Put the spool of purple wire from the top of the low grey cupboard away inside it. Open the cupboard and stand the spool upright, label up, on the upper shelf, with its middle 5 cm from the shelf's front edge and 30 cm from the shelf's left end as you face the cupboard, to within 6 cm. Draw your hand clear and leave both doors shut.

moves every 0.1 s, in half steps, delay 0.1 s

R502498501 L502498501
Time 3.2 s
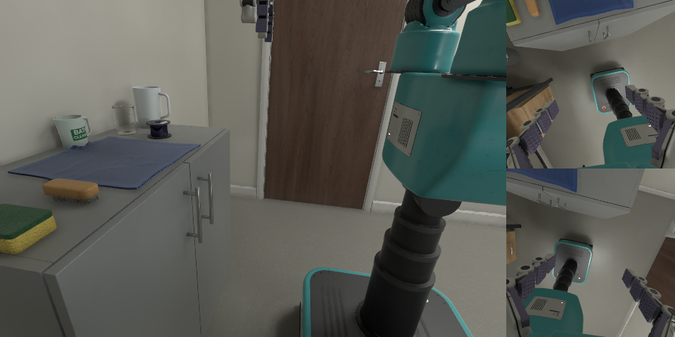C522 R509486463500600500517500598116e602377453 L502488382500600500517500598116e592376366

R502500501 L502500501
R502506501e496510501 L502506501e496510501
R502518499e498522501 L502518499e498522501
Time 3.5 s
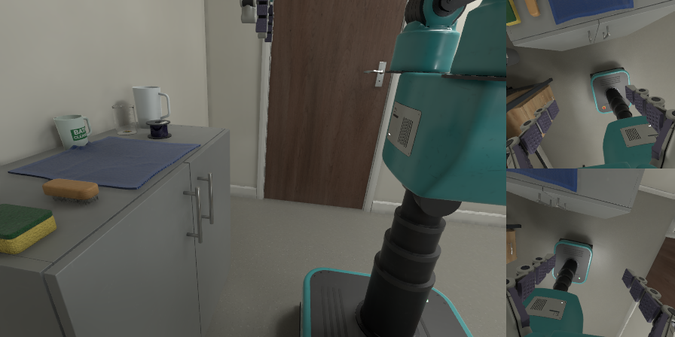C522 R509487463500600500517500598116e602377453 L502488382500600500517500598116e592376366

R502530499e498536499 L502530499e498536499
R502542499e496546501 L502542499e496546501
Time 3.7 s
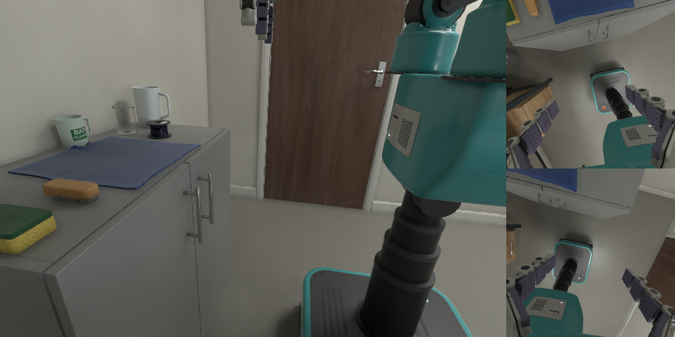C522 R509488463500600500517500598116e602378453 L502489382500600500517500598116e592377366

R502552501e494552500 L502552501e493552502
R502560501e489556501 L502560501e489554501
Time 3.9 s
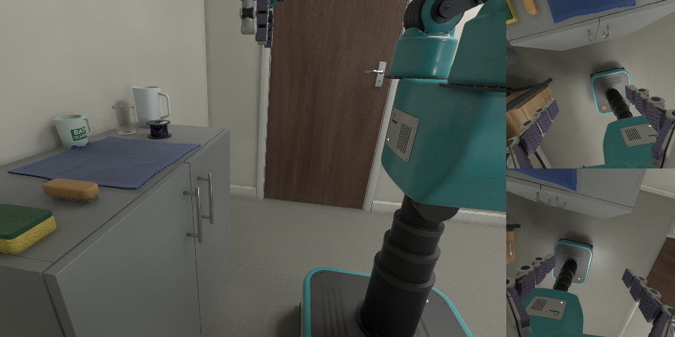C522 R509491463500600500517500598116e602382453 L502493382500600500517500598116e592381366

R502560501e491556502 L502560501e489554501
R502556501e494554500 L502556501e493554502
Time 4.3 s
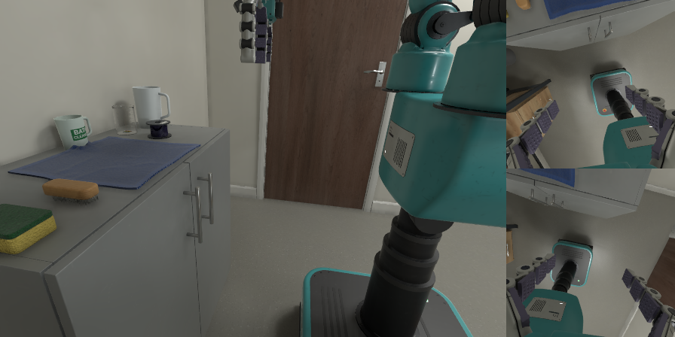C522 R508503463500600500517500598116e601393454 L502505382500600500517500598116e591392366

R502548499e498552499 L502548499e498552501
R502548501e498552499 L502546501e498552501
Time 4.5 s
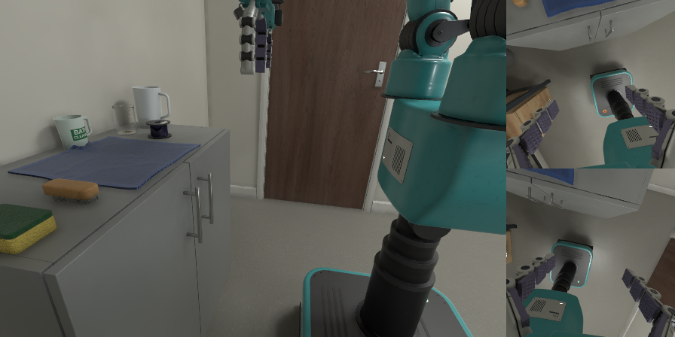C522 R509506463500600500517500598116e601396454 L502508382500600500517500598116e591395366

R502546501e498552499 L502546501e498552499
R502548501e498552499 L502548501e498552501
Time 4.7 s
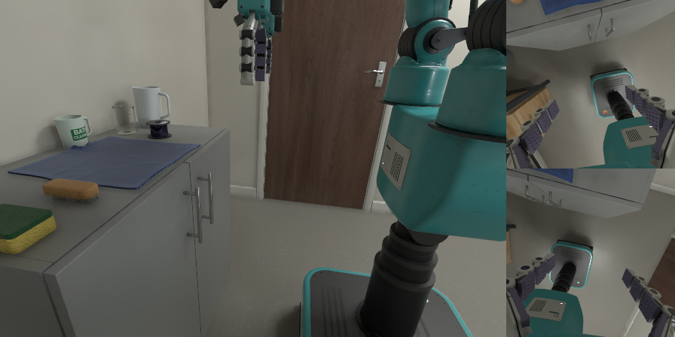C522 R509512463500600500517500598116e601402454 L502513382500600500517500598116e591401366

R504546501e498552499 L502548501e498552501
R502550499e496552501 L502550501e496552501
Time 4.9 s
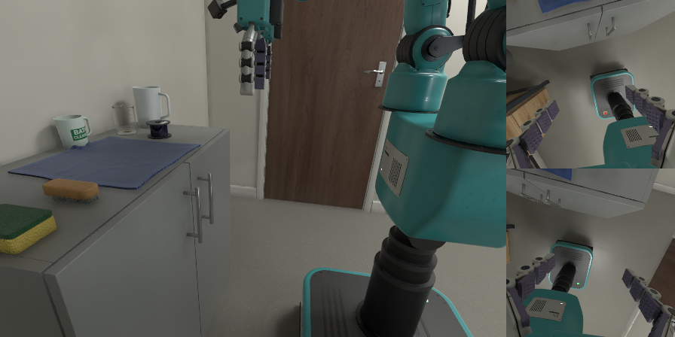C522 R509516463500600500517500598116e601407454 L502518382500600500517500598116e591405366

R502548501e498552499 L502548501e498552499
R502548499e496552501 L502548499e498552501
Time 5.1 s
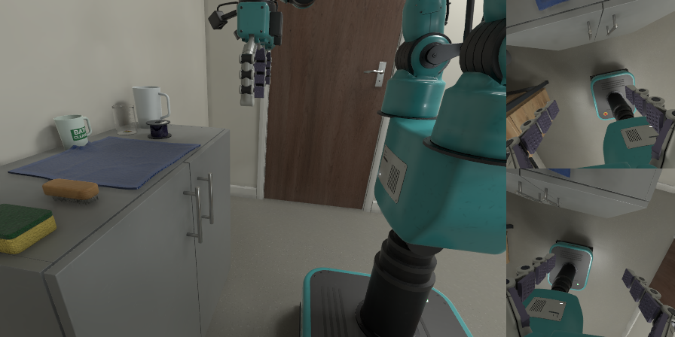C522 R509520463500600500517500598116e601409454 L502521382500600500517500598116e591408366

R502548501e498552501 L502548499e498552499
R502548501e498552501 L502548499e498552499
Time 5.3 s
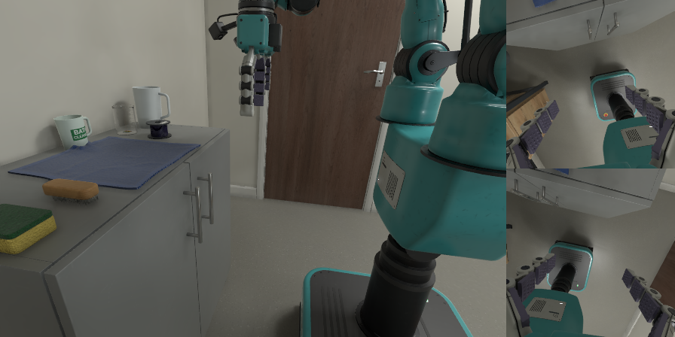C522 R509525463500600500517500598116e601415454 L502527382500600500517500598116e591414366

R502546501e498552501 L502546501e498552499
R502548501e498552499 L502548501e498552499
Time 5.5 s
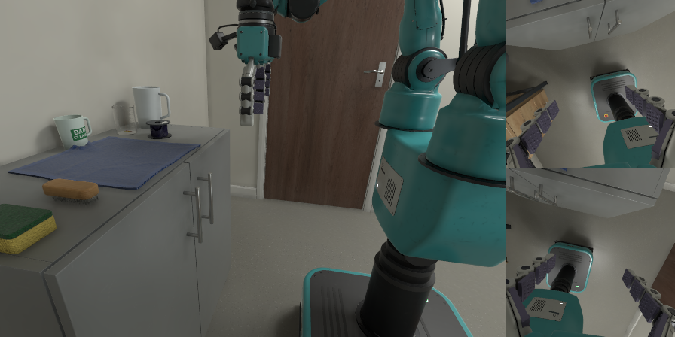C522 R509529463500600500517500598116e601420454 L502531382500600500517500598116e591419366

R502546499e498552499 L502546501e498552499
R502548499e498552499 L502548501e498552501
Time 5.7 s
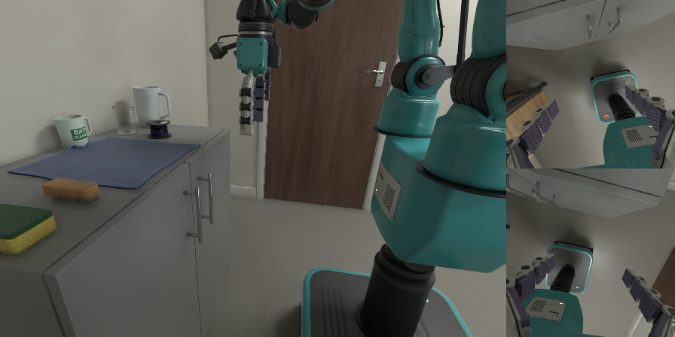C522 R509533463500600500517500598116e601422454 L502534382500600500517500598116e591421366

R502548499e498552499 L502548501e498552499
R502544501e500552500 L502544501e500552500
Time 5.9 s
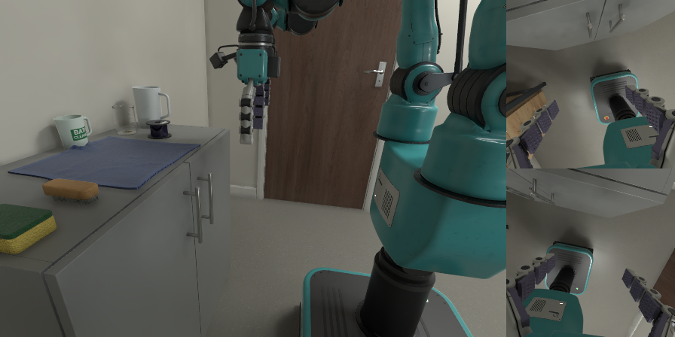C522 R509538463500600500517500598116e601428454 L502540382500600500517500598116e591427366

R502534501e504550499 L502534499e506550500
R502522501e504536499 L502522499e506536500
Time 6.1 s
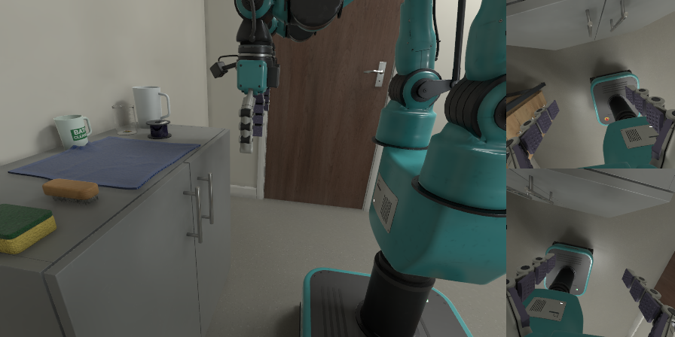C522 R509541463500600500517500598116e601431454 L502543382500600500517500598116e591430366

hold
hold
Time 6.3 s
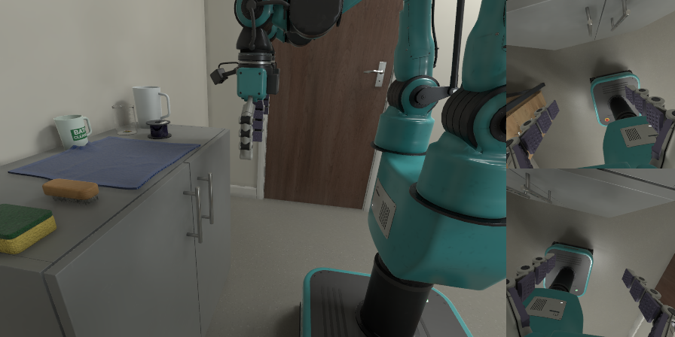C522 R509544463500600500517500598116e602435453 L502546382500600500517500598116e592434366

hold
L493506504499500502495
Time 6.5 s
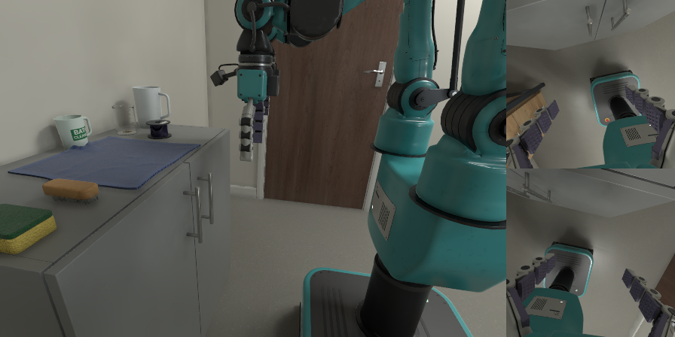C522 R509544463500600500517500598116e602435453 L502546382500600500517500598116e592434366

L483514510501500502481
L462530519501500504500
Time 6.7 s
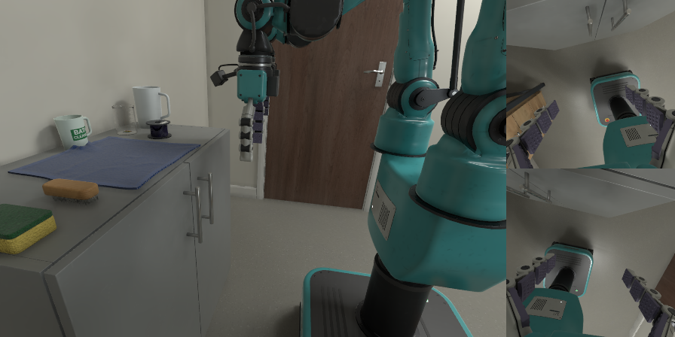C522 R509544463500600500517500598116e602435453 L502546382500600500517500598116e592434366

L443544527500500506462
L425560534502500509500
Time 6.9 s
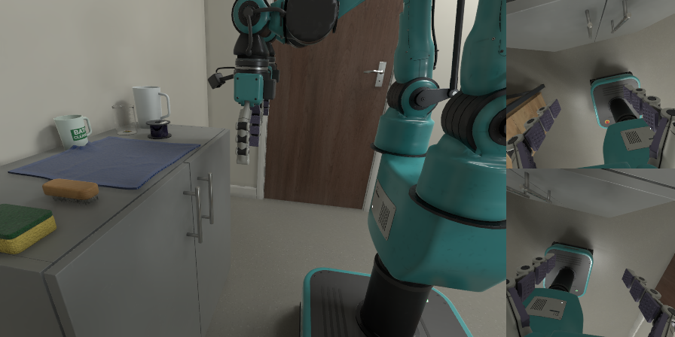C522 R509544463500600500517500598116e602435453 L499548384499600500517500598103e589435367

L413568539502500509481
L408572542501500511500
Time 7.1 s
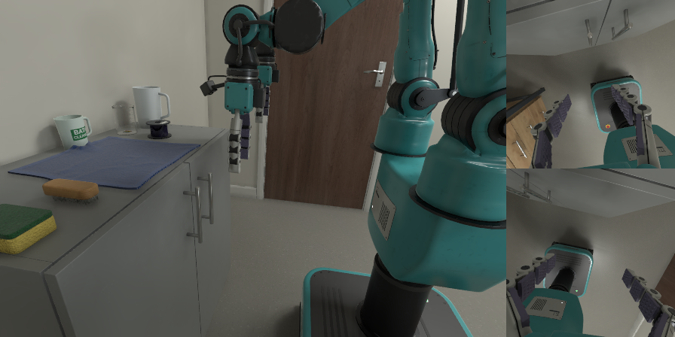C522 R509544463500600500517500598116e602435453 L493553386497600500517500598078e581436369

L409574540501500511484
L419576534502500509500
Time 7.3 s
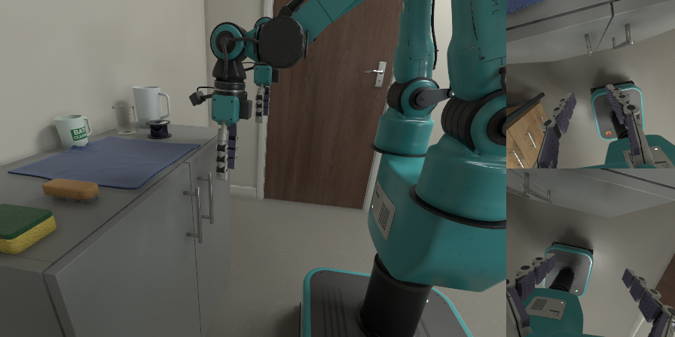C522 R509544463500600500517500598116e602435453 L483561391494600501517500598056e567442372

L430576529502500507500
L445576521
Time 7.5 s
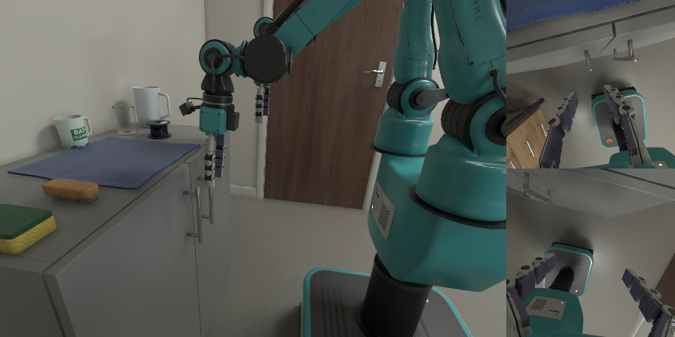C522 R509544463500600500517500598116e602435453 L476568394492600501517500598050e559446375

L460572512
L474558506
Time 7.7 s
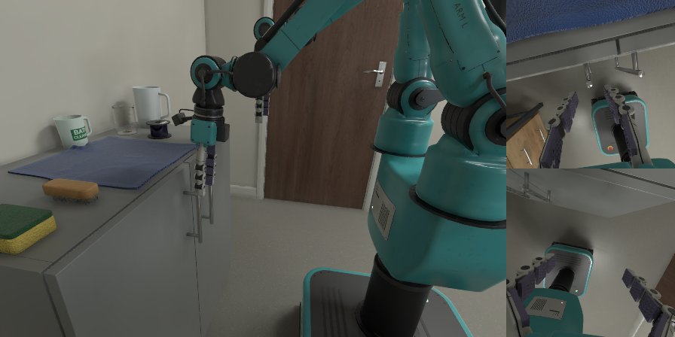C522 R509544463500600500517500598116e602435453 L472573395491600502517500598050e556448375

L482540504
L491520502
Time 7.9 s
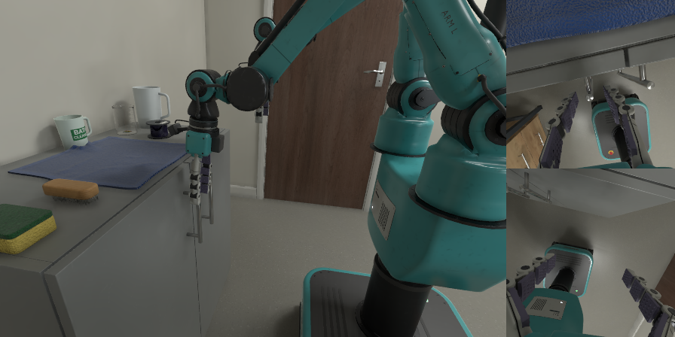C522 R509544463500600500517500598116e602435453 L469580396490600502517500598050e550453377

hold
hold
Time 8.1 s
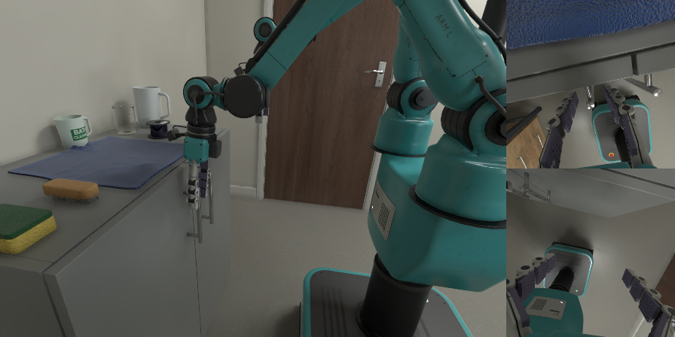C522 R509544463500600500517500598116e602435453 L468582396490600502517500598050e549454377

L502498501499500502460
L500498500499500502460
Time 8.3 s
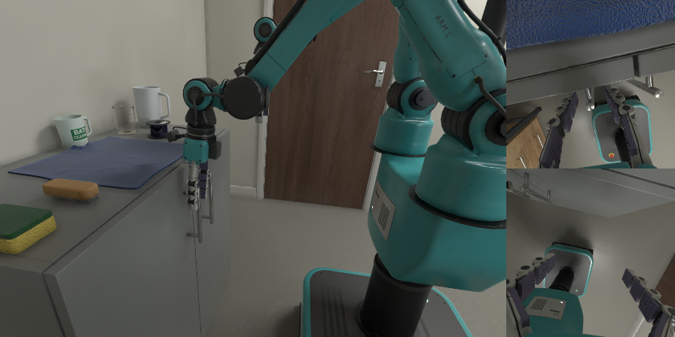C522 R509544463500600500517500598116e602435453 L468582396490600502517500598050e549454377

L502496501500500500460
L501496498500500500465
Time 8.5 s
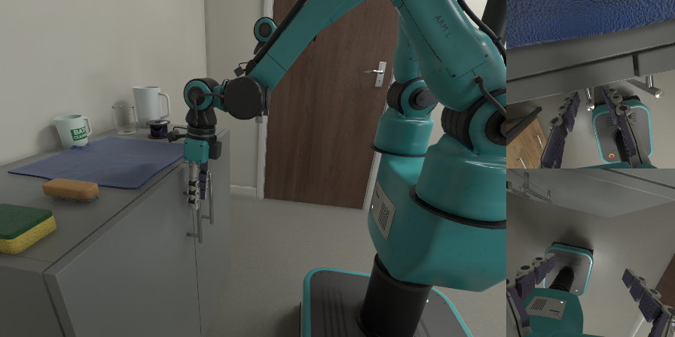C522 R509544463500600500517500598116e602435453 L468582396490599502517500598023e549454377

hold
hold
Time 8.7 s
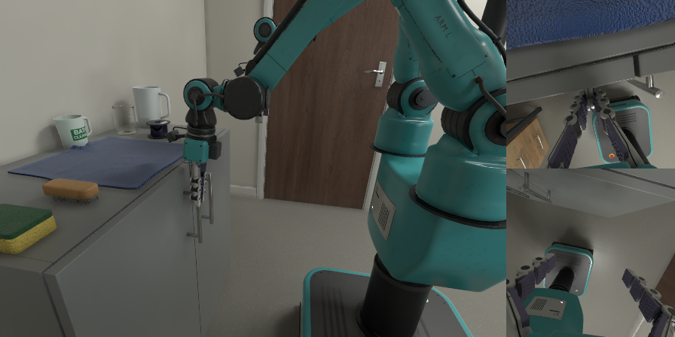C522 R509544463500600500517500598116e602435453 L468582396490599502517500598012e549454377

hold
hold
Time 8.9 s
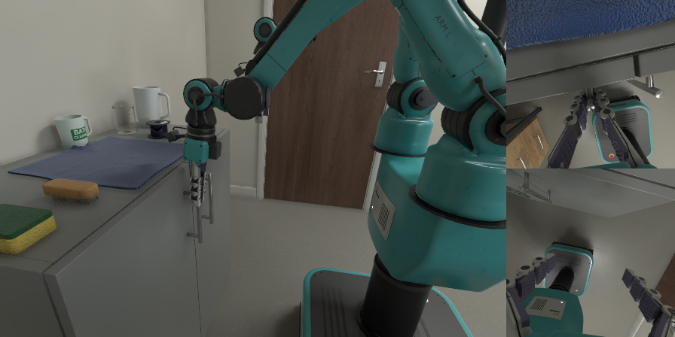C522 R509544463500600500517500598116e602435453 L468582396490599502517500598011e549454377

hold
hold
L502492499
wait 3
L514492495500504500500
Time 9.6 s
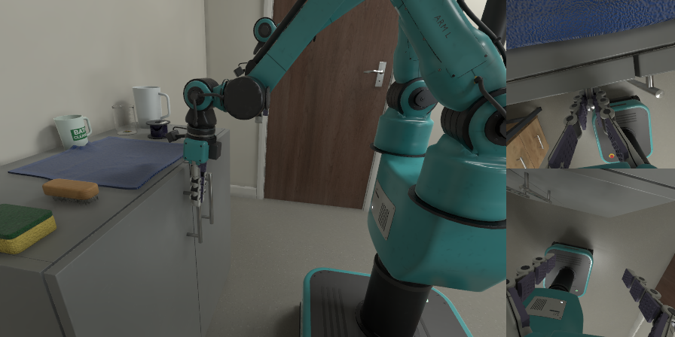C522 R509544463500600500517500598116e602435453 L468582396490599502517500598011e549454377

L525492492500508500500
L548492484500516500500
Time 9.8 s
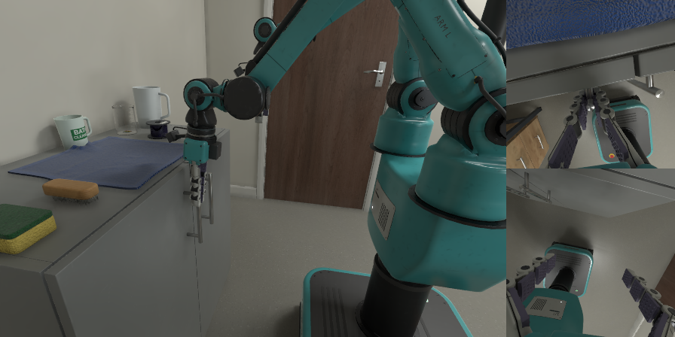C522 R509544463500600500517500598116e602435453 L468582396490599502518500598011e549454377

L569492475500522500500
L595492461500532500500
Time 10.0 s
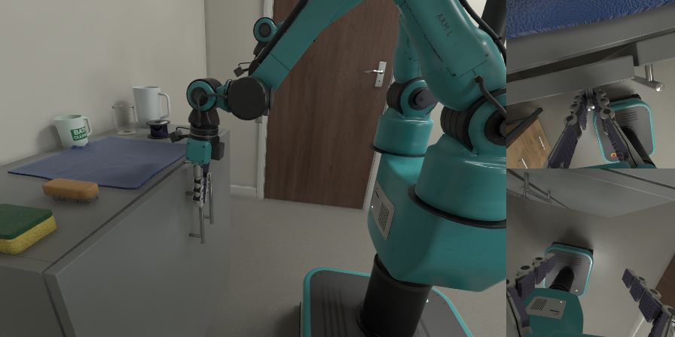C522 R508545463500600500517500598116e602435453 L470582395489599502521500598011e550453377

L611492448500536500500
L618492436499540498500
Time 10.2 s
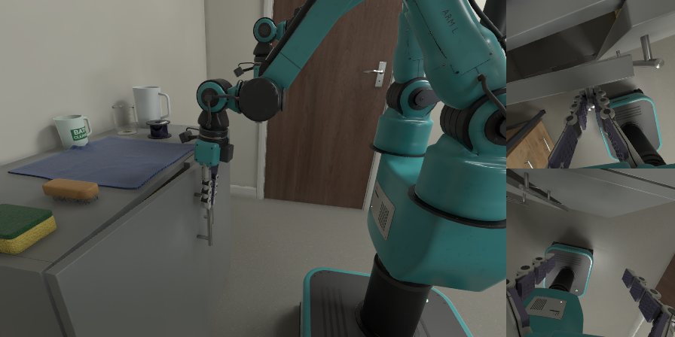C522 R509544463500600500517500598116e602435453 L477582393489599503529500596011e553450375

L616492427499542498500
L612492420498542499500
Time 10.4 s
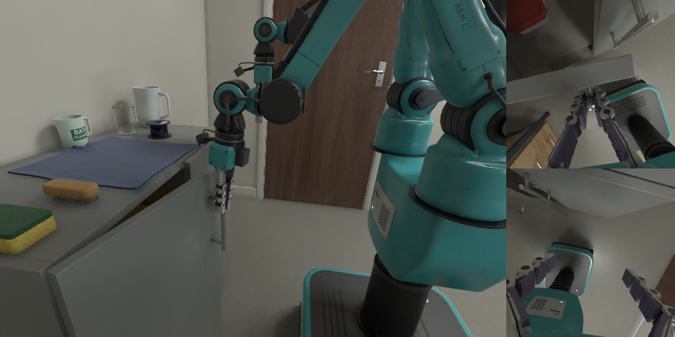C522 R509544463500600500517500598116e602435453 L487582388490599505541500591011e558447373

L605492414498542499500
L600492408498542499500
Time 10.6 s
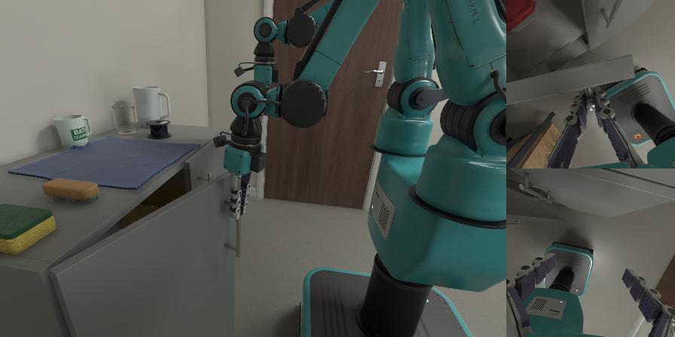C522 R509544463500600500517500598116e602435453 L499582380491599506555500584011e564443368

L594492403498542499500
L587492397498542499500
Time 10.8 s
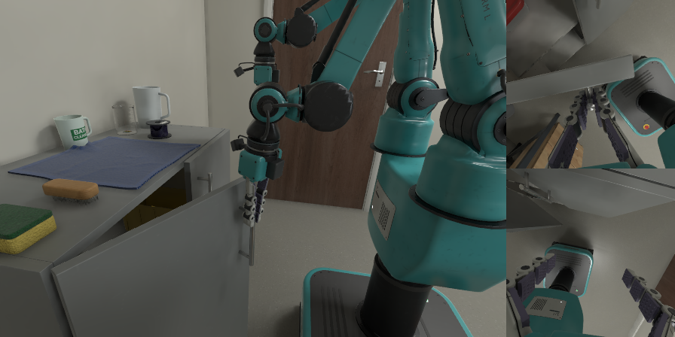C522 R509544463500600500517500598116e602435453 L505582374492599507562500578011e565442366

L580492391498542499500
L574492385498542499500
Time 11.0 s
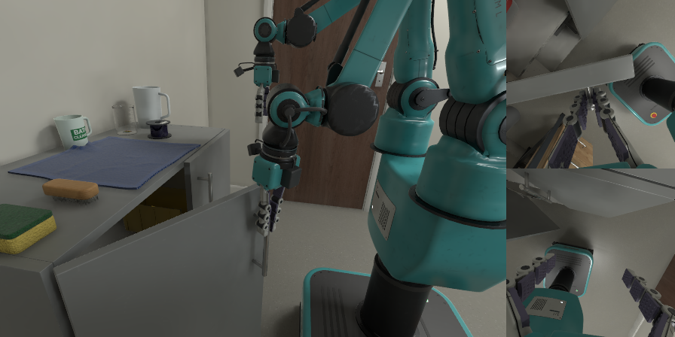C522 R509544463500600500517500598116e602435453 L513582366493599508572499570011e568441363

L566492383498542501500
L557492387498538501500
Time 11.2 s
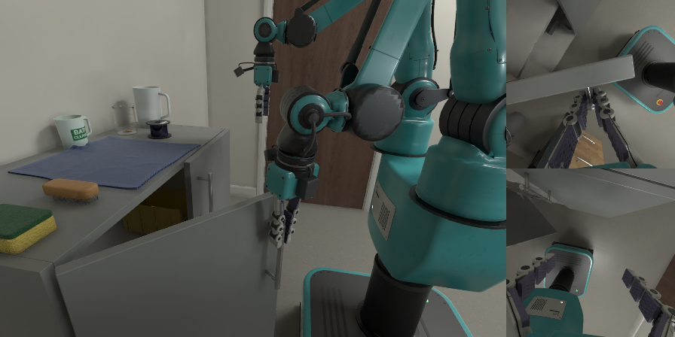C522 R509544463500600500517500598116e602435453 L519582357494599509580499560011e571440358

L545492398498534501500
L531492419498526499500
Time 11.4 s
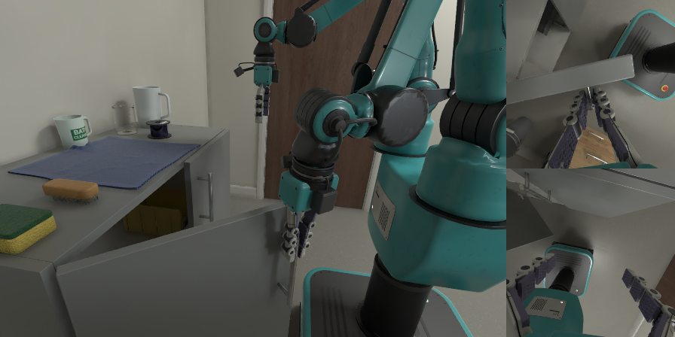C522 R509544463500600500517500598116e602435453 L524582347495599510587500549011e573440354

L521492445498518499500
L512492470498510499500
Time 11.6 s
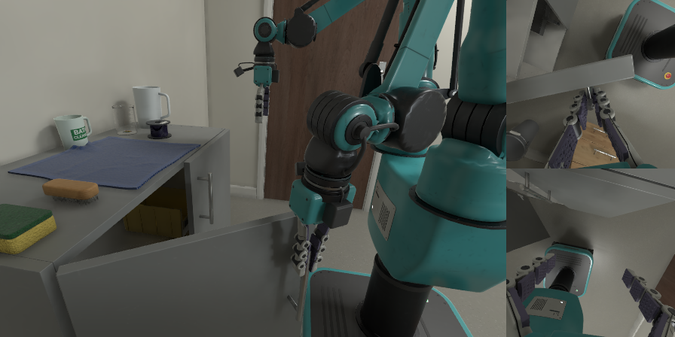C522 R509544463500600500517500598116e602435453 L527582339496599511591500541011e574440351

hold
hold
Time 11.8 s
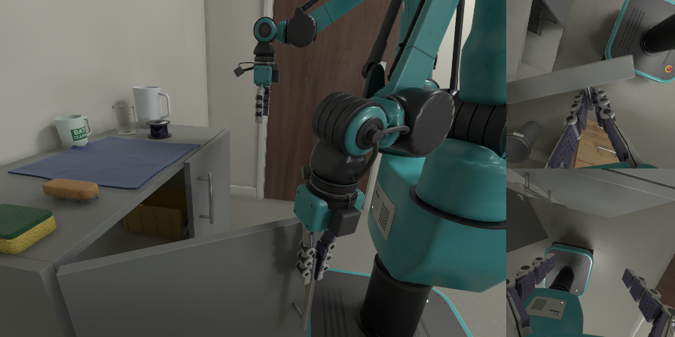C522 R509544463500600500517500598116e602435453 L528582336496599511593500538011e574440349

hold
L502492501498500499531
hold
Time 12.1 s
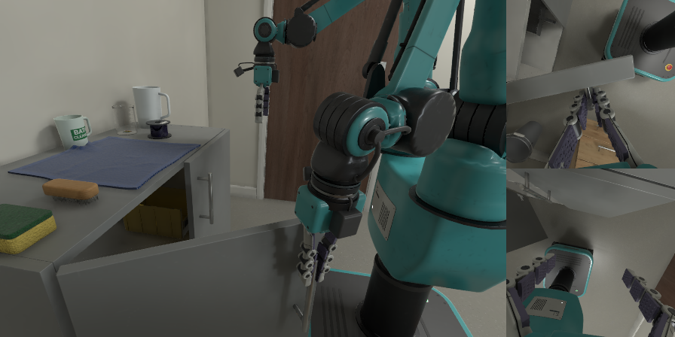C522 R509544463500600500517500598116e602435453 L528582335496599510593500537011e574440349

hold
hold
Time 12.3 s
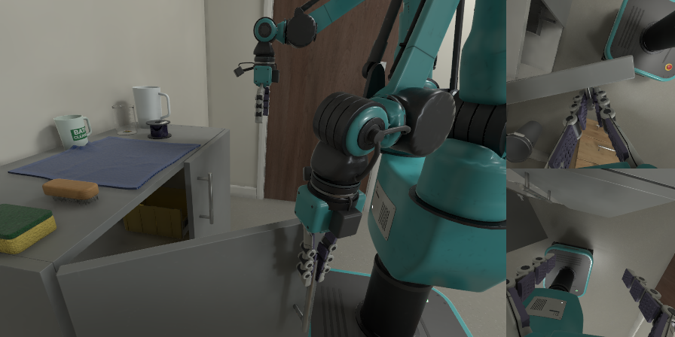C522 R509544463500600500517500598116e602435453 L528582335496599510593500537027e575439350

hold
hold
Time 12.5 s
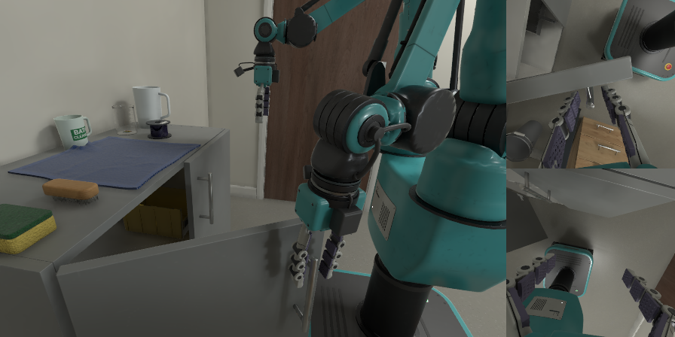C522 R509544463500600500517500598116e602435453 L529582335497599510593500537042e575439350

L502496501
L502484501
L502468501
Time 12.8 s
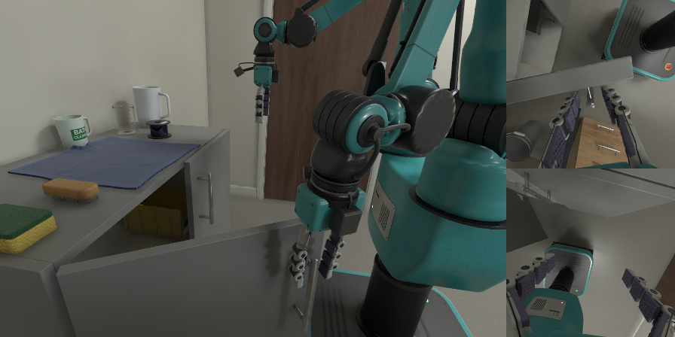C522 R509544463500600500517500598116e602435453 L529582335497599510593500537042e575439350

L502436501
L501410502
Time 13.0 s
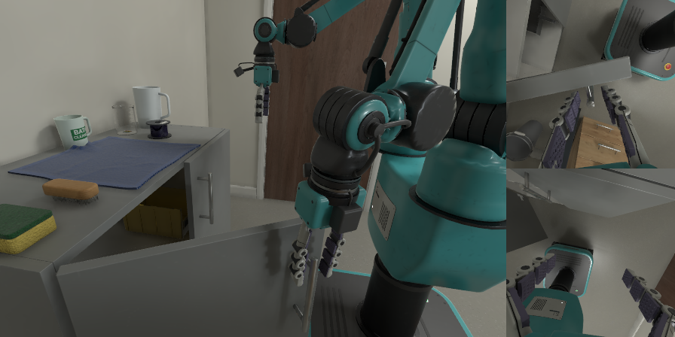C522 R509544463500600500517500598116e602435453 L528579335497599510593499537042e580437352

L501384504
L497372510501498502503
